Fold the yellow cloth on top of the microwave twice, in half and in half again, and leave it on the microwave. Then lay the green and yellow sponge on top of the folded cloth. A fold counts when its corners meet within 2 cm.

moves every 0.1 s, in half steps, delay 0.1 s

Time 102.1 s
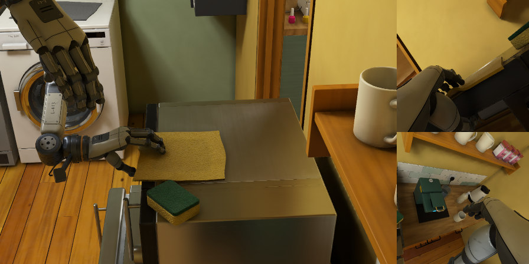C532 R449592438501600500575499434096t515488623i521606624m504606625r487607622l472604602e380555408 L464679511576564508436577495061t515486624i521410625m504409625r487413622l472413609e408634565

L486492499500506490500t500495500i500507500m500505500r500501500l500503500
L485494497501506489500t499500500m500505500r500505500l500505500
L485494497501506489500t500501500i500505500m500505500r500505500
L486498499501506489500t500502500i500504500m500505500r500505500
L487504500501504492500m500505500r500504500
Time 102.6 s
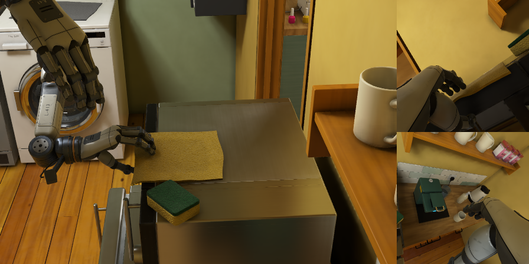C532 R449592438501600500575499434096t515488623i521606624m504606625r487607622l472604602e380555408 L460677510582557503443582498050t515484624i521419625m504417625r487418622l472419609e407634565

L492506499t500492499i500504500m500502500
L496506498t501481497i500510499m500504499
L499506498t500502500i500499500m500501500
Li500498500
Li500498500
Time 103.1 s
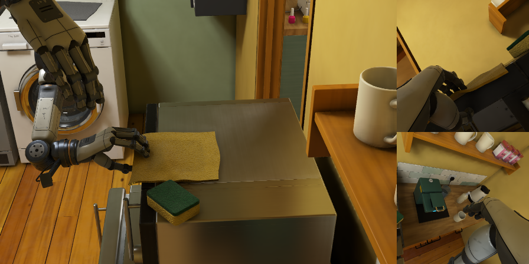C532 R449592438501600500575499434096t515488623i521606624m504606625r487607622l472604602e380555408 L458679510584554503446584499040t515477624i521422625m504421625r487421622l472419609e406634564

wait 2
Lm499501500
hold
L500498500i500501500
L500492500
L501492494m500501500
